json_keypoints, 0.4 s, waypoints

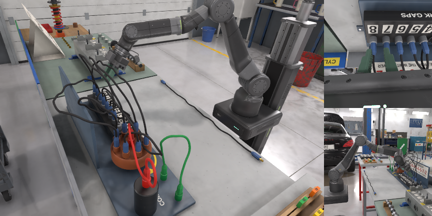R 738 -283 130, 60 5 -80, -11 99 -1, 23. Base. Camera 1021 575 590, -47 -68 -57, -84 53 6
{"arm": {"points": [665.6, -288.9, 226.2, 739.9, -304.1, 130.7, 735.3, -260.9, 130.2]}, "base": [0.0, 0.0, 0.000]}

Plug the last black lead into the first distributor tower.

{"arm": {"points": [618.6, -179.3, 249.7, 651.7, -210.3, 136.5, 661.9, -168.1, 136.3]}, "base": [0.0, -0.1, 0.000]}
